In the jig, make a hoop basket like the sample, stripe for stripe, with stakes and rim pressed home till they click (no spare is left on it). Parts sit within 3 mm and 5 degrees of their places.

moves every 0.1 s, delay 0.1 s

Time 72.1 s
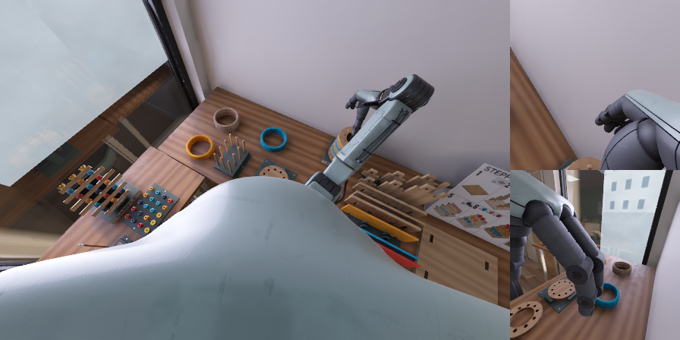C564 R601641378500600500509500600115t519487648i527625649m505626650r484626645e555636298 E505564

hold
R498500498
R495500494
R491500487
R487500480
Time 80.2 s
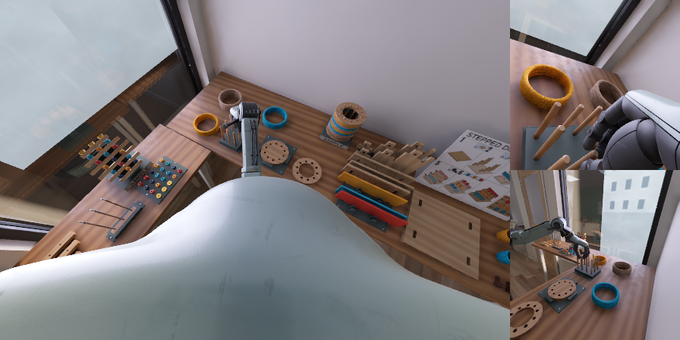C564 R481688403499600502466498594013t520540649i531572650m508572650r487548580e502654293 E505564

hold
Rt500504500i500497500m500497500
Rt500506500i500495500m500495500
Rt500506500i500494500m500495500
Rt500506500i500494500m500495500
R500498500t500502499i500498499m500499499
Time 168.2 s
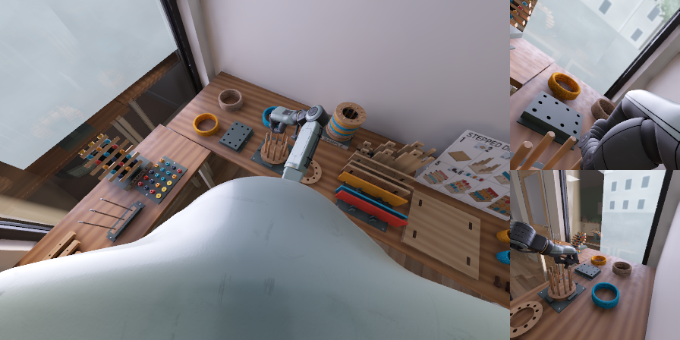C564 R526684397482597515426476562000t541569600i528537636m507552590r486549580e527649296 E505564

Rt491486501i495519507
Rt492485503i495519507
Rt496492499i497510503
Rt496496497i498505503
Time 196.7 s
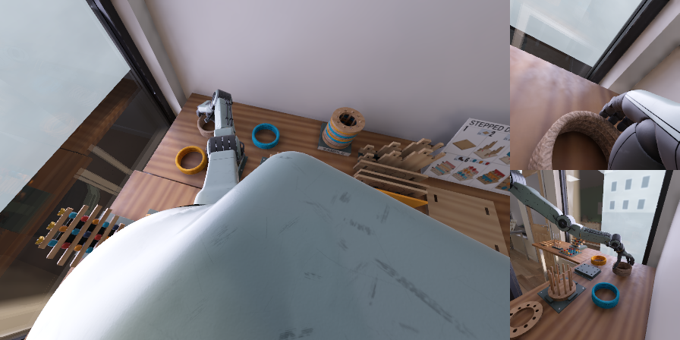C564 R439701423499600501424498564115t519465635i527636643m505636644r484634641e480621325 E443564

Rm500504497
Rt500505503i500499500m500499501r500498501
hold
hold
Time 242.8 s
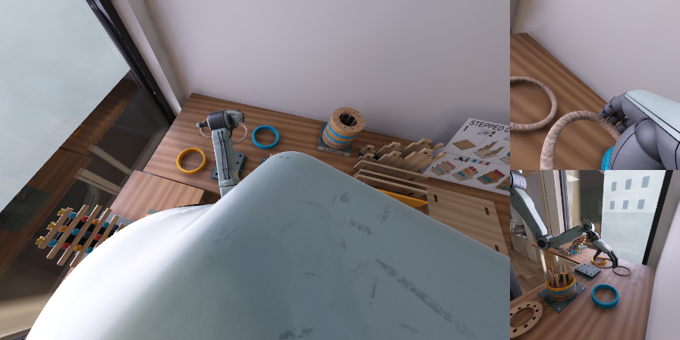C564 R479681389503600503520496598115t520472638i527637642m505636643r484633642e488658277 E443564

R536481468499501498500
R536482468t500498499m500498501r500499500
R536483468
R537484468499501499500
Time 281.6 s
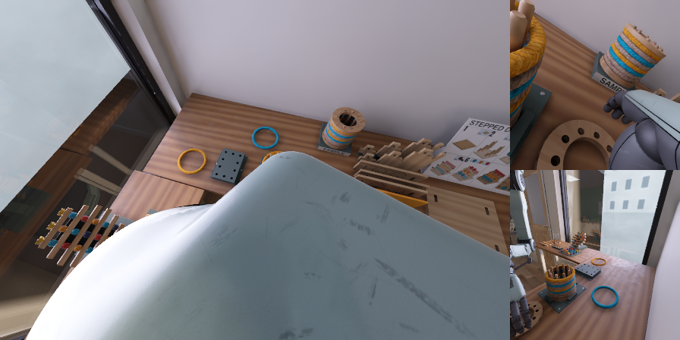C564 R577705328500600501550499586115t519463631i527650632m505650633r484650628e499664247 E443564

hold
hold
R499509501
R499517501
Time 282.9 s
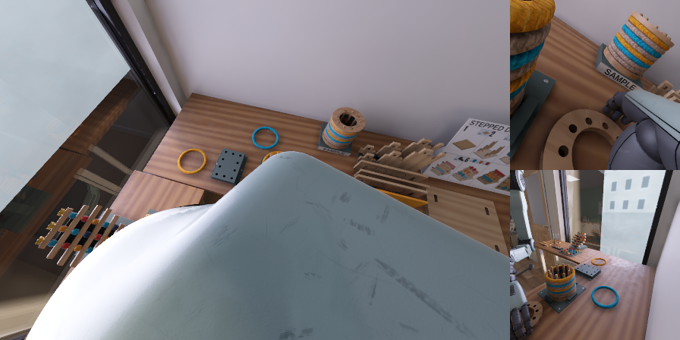C564 R577713328501600501551498586115t519466636i527644637m505645637r484646632e498664246 E443564

Rt500503504i500488508m500489508r500489509
Rt500500499i500496501m500498499r500494504
Rt500501499
Rt500504501i500497501m500499499
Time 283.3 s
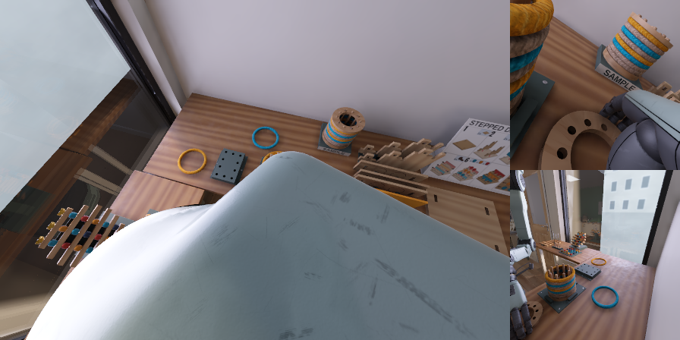C564 R577712328501600502551498586115t519466635i527639640m505641640r484637639e498664246 E443564

Rt500509505r500497502
hold
Ri500495502m500497501
Rt499507503i500493503m500495502
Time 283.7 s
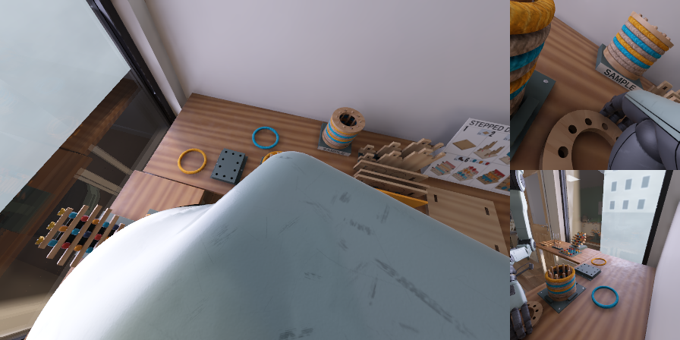C564 R577712328501600501551498586115t521471639i527641640m505641640r484637640e498664246 E443564

Rt499507503i500492504r500497501
Rt498508503i499491504r500496501
hold
R500497500t497509503i499490504m500494502
R500492500
R501485501t497510504i500489505m501493502
R500478501
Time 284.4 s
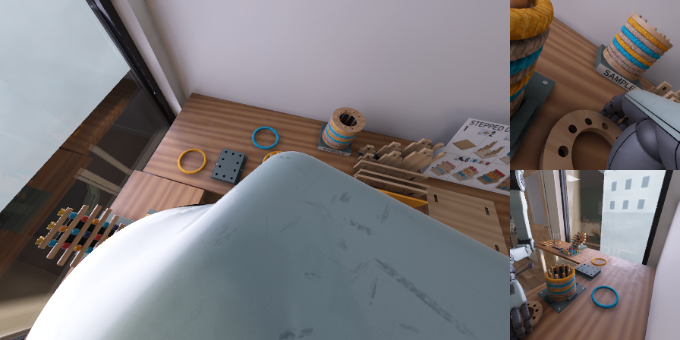C564 R577710328501600501551498586115t520472639i527641640m505642641r483637640e498664246 E443564

R496470501500499500500t497511504i500487505m501492502r501495502
R492463502500498500500
R489458504500497500500t498513505r501494502
R485456505500496500500
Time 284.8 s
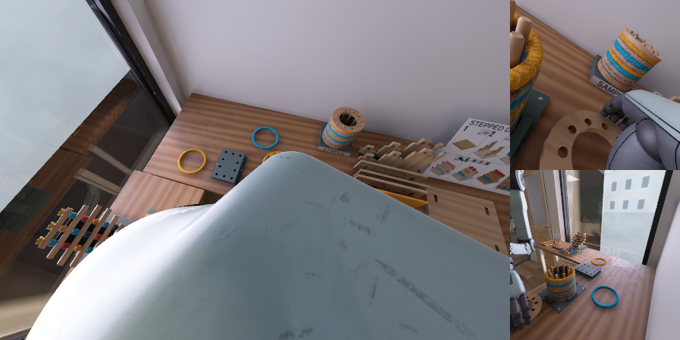C564 R574696329501600502549498587115t520472639i528640641m505641641r484637640e499664248 E443564

R484455506500495500500t498515505i499486505m500491502r501493502
R483455506500495501500t498516506
R479459507499494501500
R475465509499493501500t497518506i499485505
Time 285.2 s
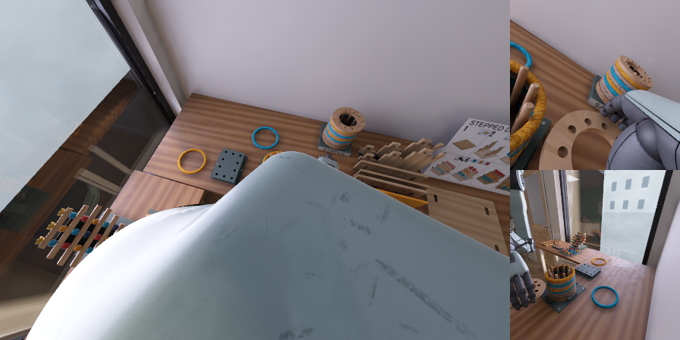C564 R567676331501600502543498590115t520472639i527640641m505641641r484636640e503663252 E443564

R466480512500490501500
R457493514500488500500t497520507i499484506m501490503
R453499515500488500500
R454499515500487501500t497522507i499483506r501493503
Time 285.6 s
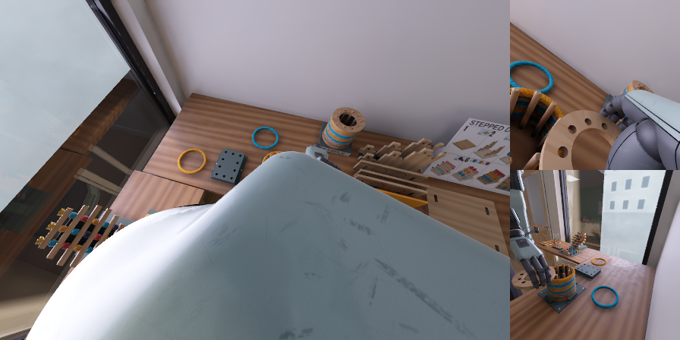C564 R550669337502600501528498596115t519472639i527640641m505641641r484636640e501663252 E443564

R456500515500487501500
R460501514500489501500t498524508i499483506r501492503
R470501510500492501500t498525508i499482506m501489502r501490503
R481500506501495501500
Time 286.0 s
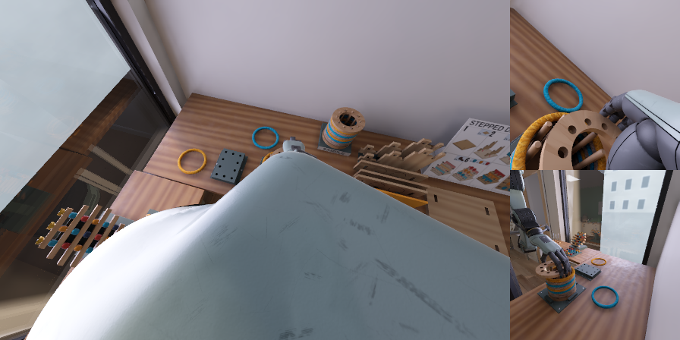C564 R532669343501600501511499599115t519472639i528639641m505641641r484636640e498664252 E443564

R491500503t499527508i499481506
hold
R500500500t498529509i499480507m500488503
hold
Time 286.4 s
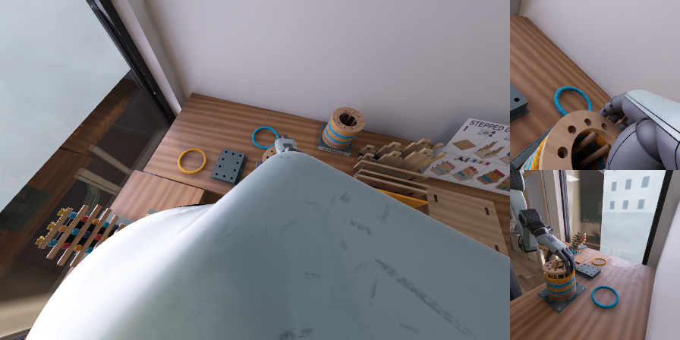C564 R529669344500600502508498600115t520472639i528639641m505640641r484636640e498664251 E443564

Rt498530509i499479507r501490503
R500503500500499501500t498532509
R500506499
R500506499500500501500t498534510i498478507m501487503r501489503
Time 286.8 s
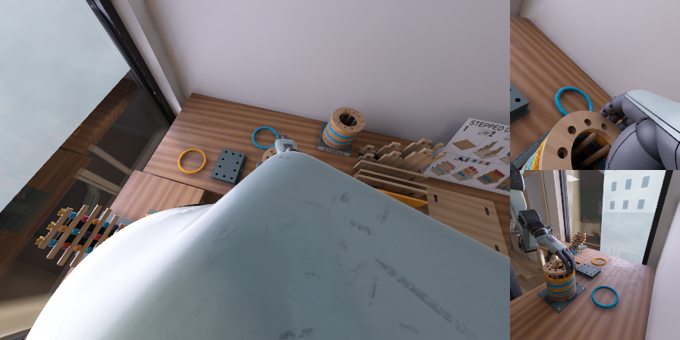C564 R529671344499600502507498600115t520472639i528639641m505640641r484635640e498664251 E443564

R499505500
R499504500t498535510i499477507m501486503
R500503500t499537510
R500503500
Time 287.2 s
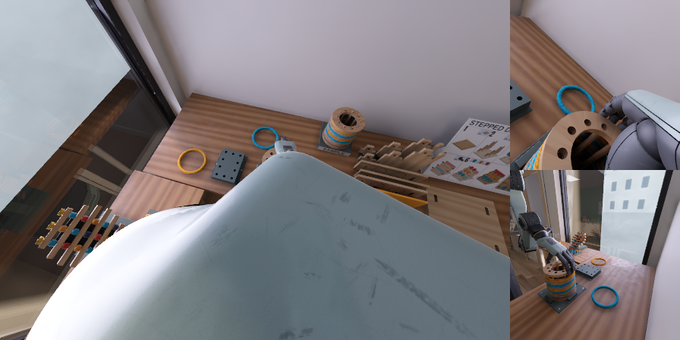C564 R528673344499600502507498600115t519471639i527638641m505640641r484635640e497664250 E443564

R500504500
hold
hold
hold
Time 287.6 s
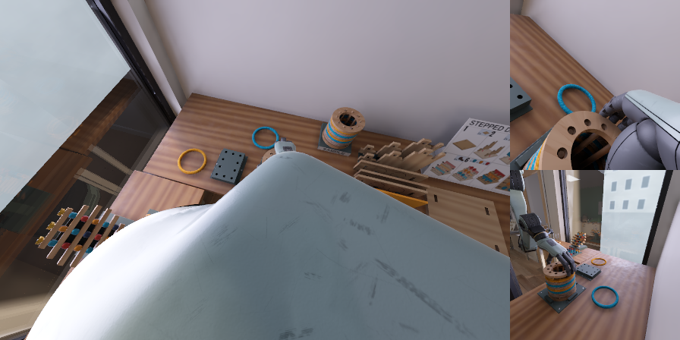C564 R528674344499600502507498600115t519471639i527639641m505640641r484635640e497664249 E443564

R500505500
R500510500
R500510499
R500508499t498536510i498478507r502489504
R500509499
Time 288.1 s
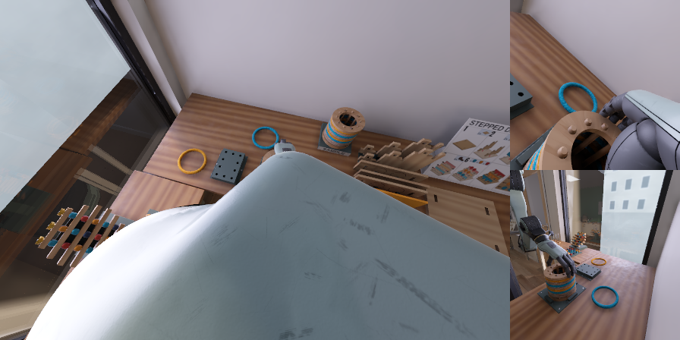C564 R528677344499600502507498600115t519471639i527639641m505640641r484635640e496664247 E443564

R500512500
R500514500t502539510i499474507m500486503r500492502
R500516499
R500517500
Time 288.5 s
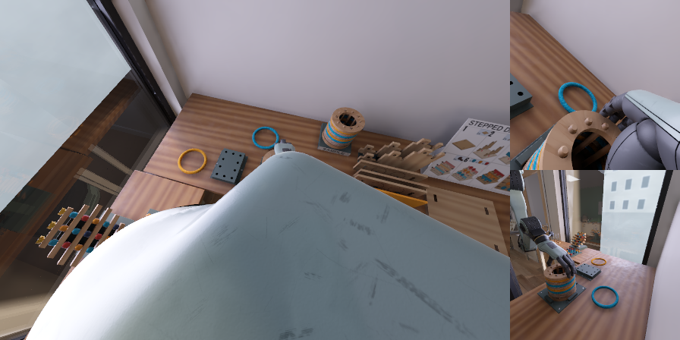C564 R529678345499600503507497600115t520471639i528639641m505640641r484635641e496664248 E443564

hold
Rr500493502
hold
R499516500
R499512500
R499509500t500529510i499480507m500489503r500495502
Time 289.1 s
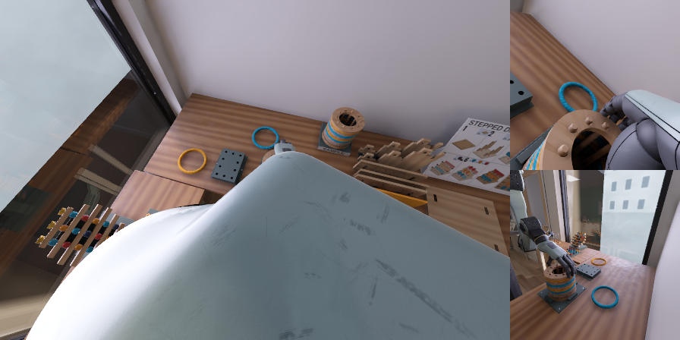C564 R529678345499600502507498600115t521472639i527639641m505640641r483635640e496664248 E443564

R500506500t500509504i500493503m500496501r500498501
R500504500t501500500i500501500m500501500r500501500
R500503499t499500499i500501499m500501499r500501499
R499502500t501499498r500501499
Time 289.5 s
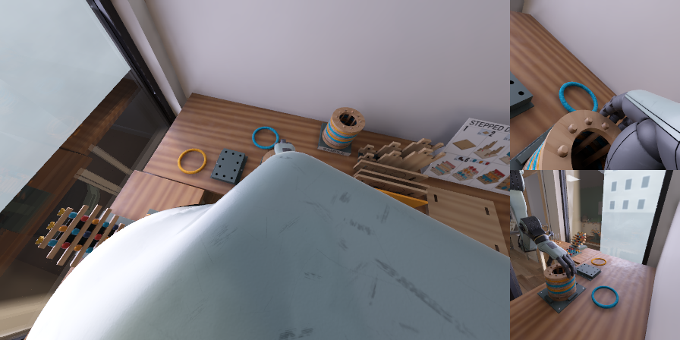C564 R529677344499600502507498600115t521471639i528641640m505642641r483637640e496664248 E443564

R499501501t499498498i500500499m500500499
R500499500t499496498i500502498m500502498r500503498
R500494500t500493496i500507494m500506494r500509493
R500488500t499493491i500509492m500509492r501511491
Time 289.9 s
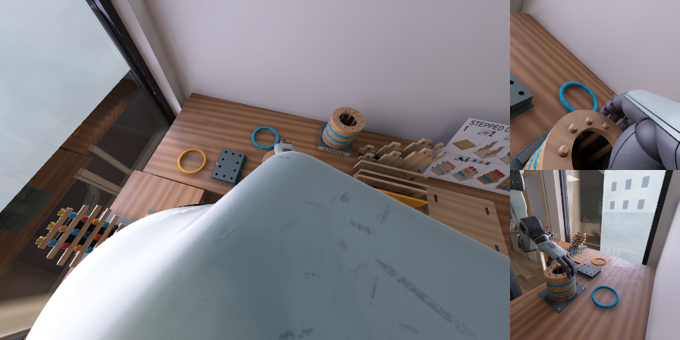C564 R528677344499600502507499600115t520468637i528643638m505643639r483639638e496664248 E443564

R500478500t500496494i500506495m500506495r501508493
R500471500i500502498m500502498r501505495
R500473500t500501500
R500481500
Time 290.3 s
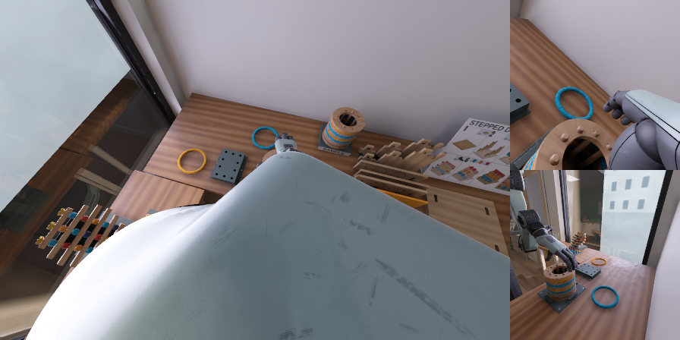C564 R528667344499600502508498600115t520462630i528650632m505650632r484649629e499663254 E443564

R500491500
R500498500
hold
hold
Rt506503503i500501499
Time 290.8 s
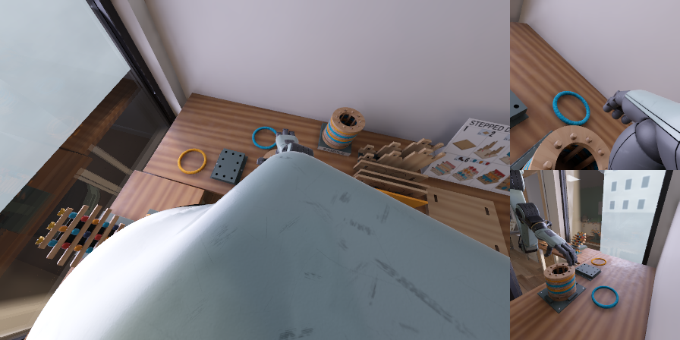C564 R528663344499600502508498600115t519463630i528650632m505650632r484650628e500663255 E443564

Rt539528511i502507496m500506501r499502500
Rt570565504i504514492m501518499r498509498
Rt574601481i506516489m501526495r496513496
Rt536617456i505515488m501522492r495518491
